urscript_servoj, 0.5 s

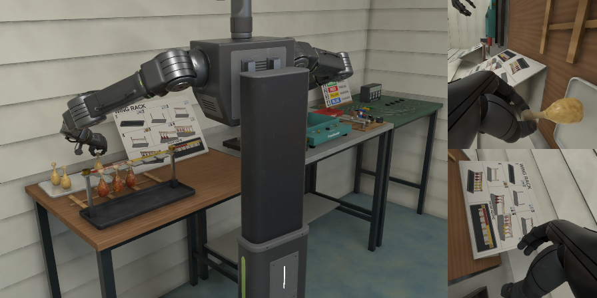R joints 38 79 -68 106 9 -1 34, 521 -328 1061, 57 -3 -82, 56 74 37, 50, tips 12 8 105, 20 71 105, 5 70 105, -8 34 55, -18 33 50. L joints 56 47 -76 55 134 -44 -136, 629 300 984, 63 -6 -78, 9 100 1, 5, tips 13 -26 104, 14 -52 105, 6 -36 56, -8 -33 51, -18 -34 45. Torso joints 908. Base. Camera -999 740 1534, 80 -51 -32, -54 -84 -2
servoj([0.6643, 1.3822, -1.1856, 1.8562, 0.1614, -0.0213, 0.5976]) # right
rq_move(97) # right
set_thumb([0.012, 0.008, 0.105]) # right
set_index([0.020, 0.071, 0.105]) # right
set_middle([0.005, 0.070, 0.105]) # right
set_ring([-0.008, 0.034, 0.055]) # right
set_little([-0.018, 0.033, 0.050]) # right
servoj([0.9841, 0.8151, -1.3284, 0.9603, 2.3398, -0.7605, -2.3652]) # left
rq_move(239) # left
set_thumb([0.013, -0.026, 0.104]) # left
set_index([0.014, -0.052, 0.105]) # left
set_middle([0.006, -0.036, 0.056]) # left
set_ring([-0.008, -0.033, 0.051]) # left
set_little([-0.018, -0.034, 0.045]) # left
set_torso([0.908])
set_base([0.000, 0.000, 0.0000])

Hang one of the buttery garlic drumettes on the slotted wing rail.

servoj([0.6660, 1.3818, -1.1873, 1.8559, 0.1618, -0.0219, 0.5974]) # right
servoj([1.0334, 0.8741, -1.3382, 1.0612, 2.2930, -0.7627, -2.2652]) # left
rq_move(255) # left
set_thumb([0.014, -0.041, 0.099]) # left
set_index([0.016, -0.037, 0.100]) # left
set_middle([0.006, -0.037, 0.053]) # left
set_ring([-0.008, -0.035, 0.047]) # left
set_little([-0.018, -0.036, 0.043]) # left
set_base([0.000, 0.000, -0.0003])
